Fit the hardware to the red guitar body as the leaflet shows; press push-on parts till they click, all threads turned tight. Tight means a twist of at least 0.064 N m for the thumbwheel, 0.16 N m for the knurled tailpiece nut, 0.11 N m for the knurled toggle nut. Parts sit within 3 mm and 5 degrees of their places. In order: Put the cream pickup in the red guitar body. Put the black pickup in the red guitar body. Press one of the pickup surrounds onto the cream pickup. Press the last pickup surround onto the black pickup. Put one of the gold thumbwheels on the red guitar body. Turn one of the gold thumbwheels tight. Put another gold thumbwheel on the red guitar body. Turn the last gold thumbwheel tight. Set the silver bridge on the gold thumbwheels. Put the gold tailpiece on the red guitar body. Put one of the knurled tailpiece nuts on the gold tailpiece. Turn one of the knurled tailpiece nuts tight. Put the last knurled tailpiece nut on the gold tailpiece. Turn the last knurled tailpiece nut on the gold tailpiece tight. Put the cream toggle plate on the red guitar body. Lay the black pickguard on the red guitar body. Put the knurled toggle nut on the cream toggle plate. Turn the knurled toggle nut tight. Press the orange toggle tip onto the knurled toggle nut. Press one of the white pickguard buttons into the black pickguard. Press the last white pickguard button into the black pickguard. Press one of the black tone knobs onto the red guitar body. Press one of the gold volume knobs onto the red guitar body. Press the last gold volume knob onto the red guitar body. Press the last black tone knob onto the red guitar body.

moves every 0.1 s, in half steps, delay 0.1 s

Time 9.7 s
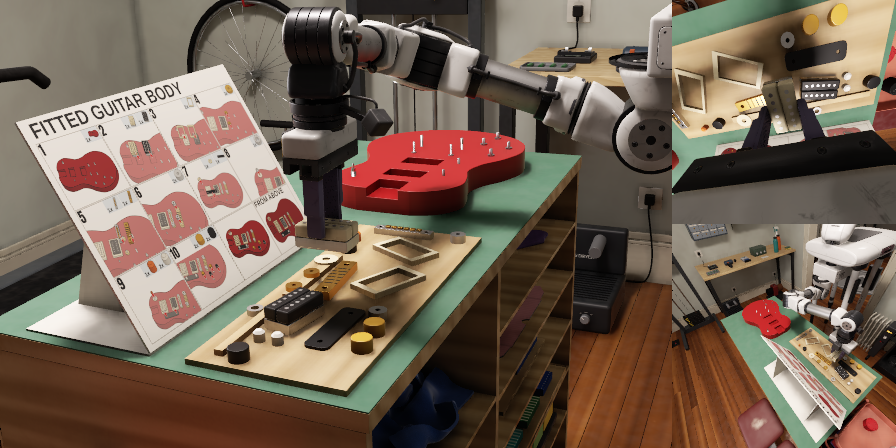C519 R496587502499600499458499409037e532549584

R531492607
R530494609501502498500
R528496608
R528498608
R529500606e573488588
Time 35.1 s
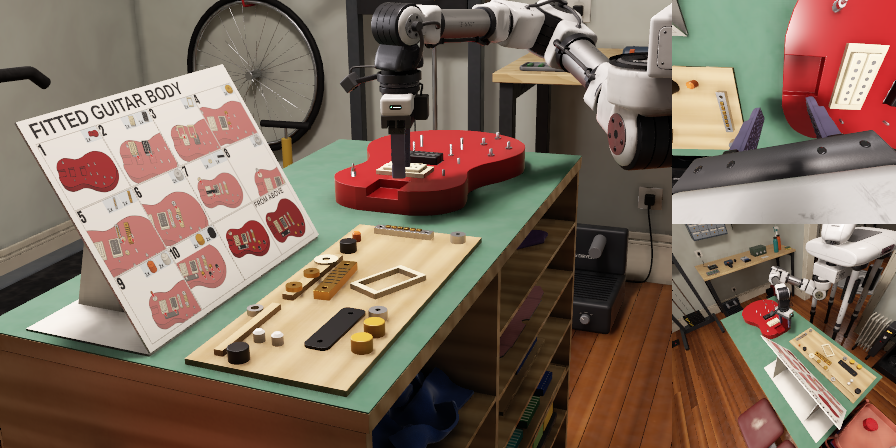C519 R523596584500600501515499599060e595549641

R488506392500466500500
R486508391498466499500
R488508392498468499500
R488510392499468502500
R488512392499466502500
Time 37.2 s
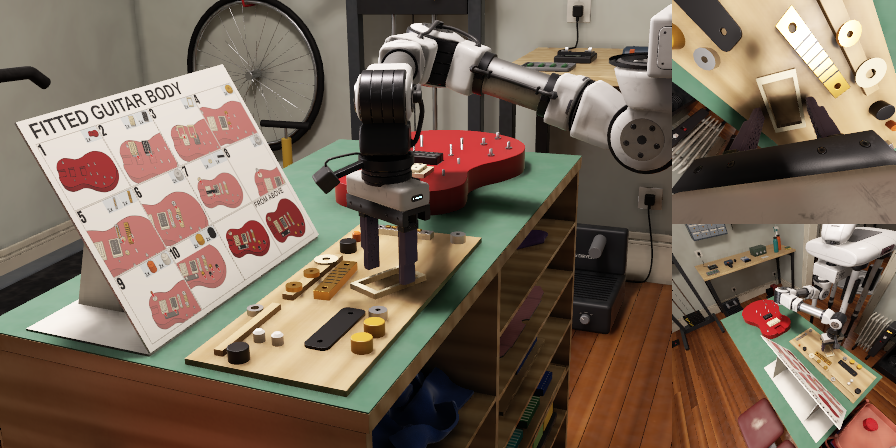C519 R514610509499600500438499579060e536552597

R500512500
R500506500
hold
R500500500500500500480
hold
hold
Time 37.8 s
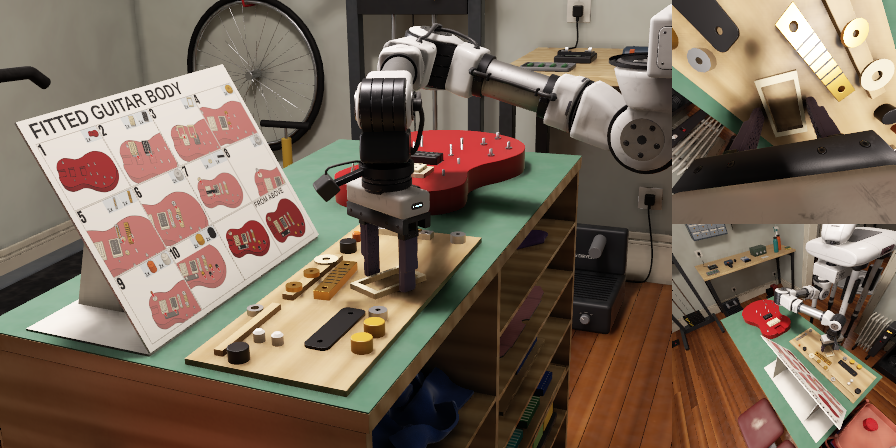C519 R514611509499600500438499579059e536553597

hold
hold
hold
R502482513500504500500
R504464528500510500500
R510456557500518500500
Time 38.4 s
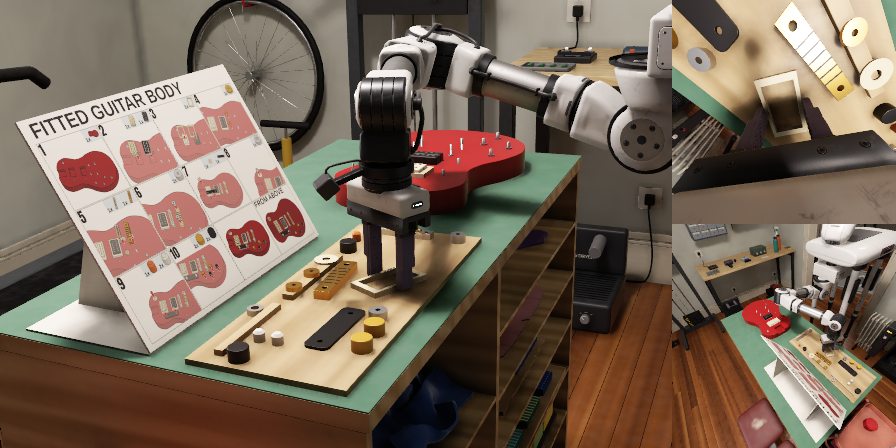C519 R514609511499600500440499580049e538551599

R513458583500524500500
R516466601500528500500
R519474607501530498500
R520480610501528498500
R519482612501528498500
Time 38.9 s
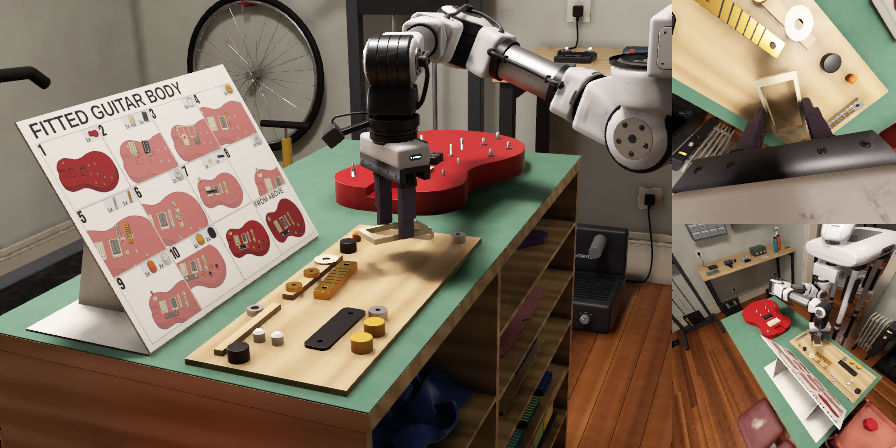C519 R518600532499600500458499591049e551547616

R519484612500530500500e588512574
R519488612500530500500e591514566
R519490612501528498500
R519490612501528498500
R519492612500530500500
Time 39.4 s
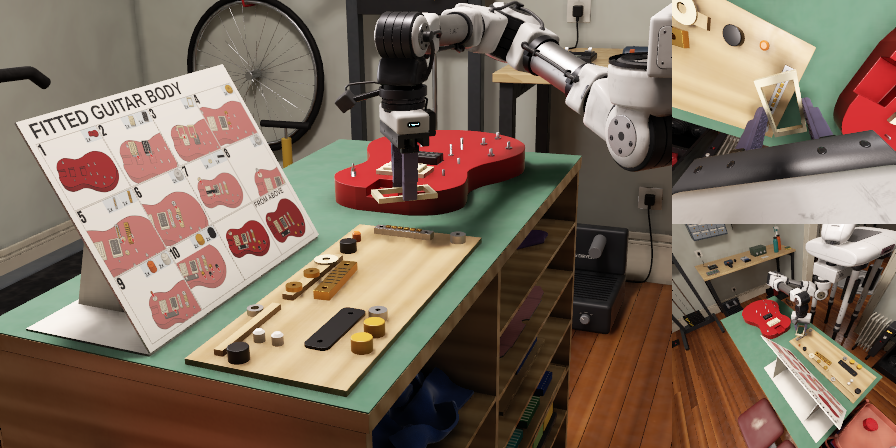C519 R524596564499600500486500599049e581549637

R518494614500530500500
R518496614501528498500
R519498612501528498500
R519500612500528500500e581520516
R521500613502530501500e574522512
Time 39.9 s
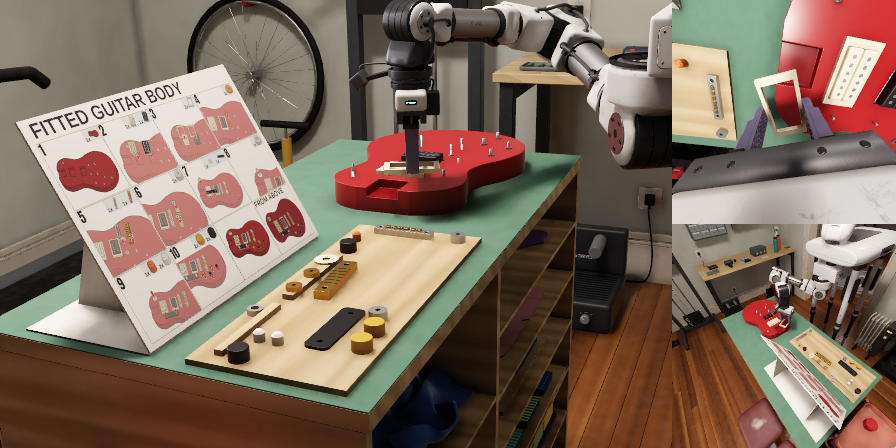C519 R529595594500600500513500599049e605554644

R518502614503530499500e570512507
R519504612501528498500e570480496
R518508606500526500500e562476491
R518508595502524501500
R511512570502520501500
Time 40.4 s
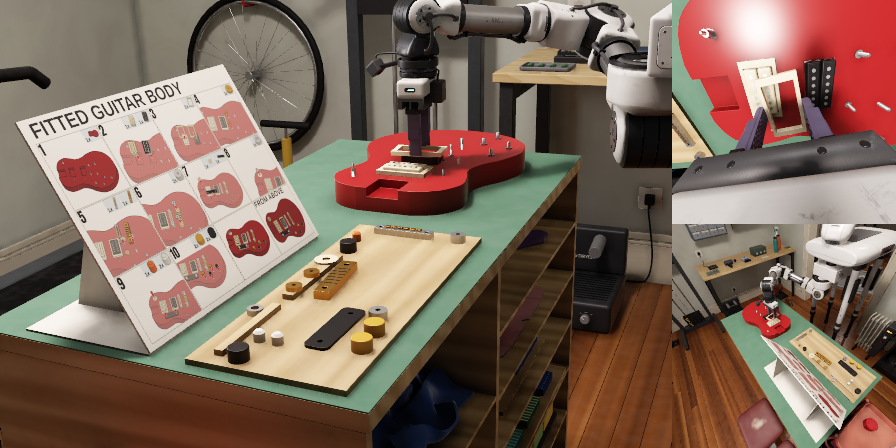C519 R534596623500600500537500593049e622553644

R507514546501514498500
R503510523
hold
hold
hold
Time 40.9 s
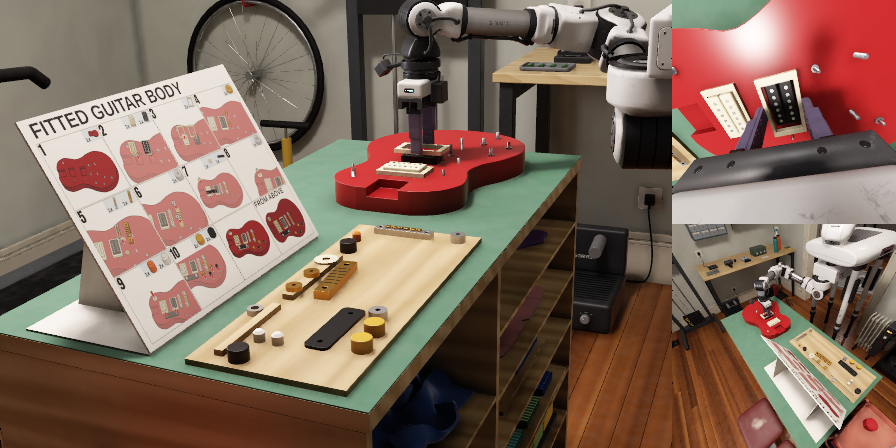C519 R535598632500600500545500589049e624554644

R501504498
R501506498
R500508500
R500506500
R500506500
